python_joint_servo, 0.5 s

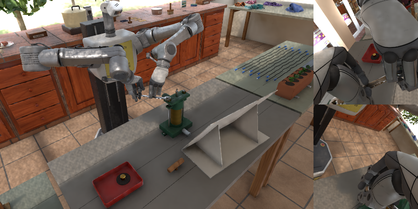R joints 102 73 -85 112 144 -66 -77, 531 -165 202, 14 10 -99, -56 83 0, 3, tips 17 41 134, 26 61 135, 7 61 135, -11 43 69. L joints 106 43 -88 111 84 -38 52, 592 -118 215, -10 -19 -98, -63 77 -9, 1, tips 18 -38 122, 19 -61 124, 7 -48 68, -11 -46 61. Torso joints 594. Base. Camera 1269 -652 765, -63 53 -57, 65 76 -3
right.servo_j([1.786, 1.272, -1.476, 1.951, 2.516, -1.145, -1.342])
right.gripper.move(0.003)
right.move_thumb(0.017, 0.041, 0.134)
right.move_index(0.026, 0.061, 0.135)
right.move_middle(0.007, 0.061, 0.135)
right.move_ring(-0.011, 0.043, 0.069)
left.servo_j([1.848, 0.757, -1.529, 1.932, 1.462, -0.655, 0.901])
left.gripper.move(0.001)
left.move_thumb(0.018, -0.038, 0.122)
left.move_index(0.019, -0.061, 0.124)
left.move_middle(0.007, -0.048, 0.068)
left.move_ring(-0.011, -0.046, 0.061)
torso.move(0.594)
base.move(0.000, 0.000, 0.000)

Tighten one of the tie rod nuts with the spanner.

right.servo_j([1.787, 1.273, -1.477, 1.952, 2.516, -1.144, -1.342])
right.gripper.move(0.005)
right.move_thumb(0.017, 0.039, 0.134)
right.move_ring(-0.011, 0.043, 0.071)
left.servo_j([1.848, 0.758, -1.529, 1.933, 1.461, -0.656, 0.902])
left.gripper.move(0.009)
left.move_thumb(0.016, -0.032, 0.122)
left.move_index(0.018, -0.069, 0.123)
left.move_middle(0.007, -0.047, 0.075)
left.move_ring(-0.011, -0.044, 0.067)
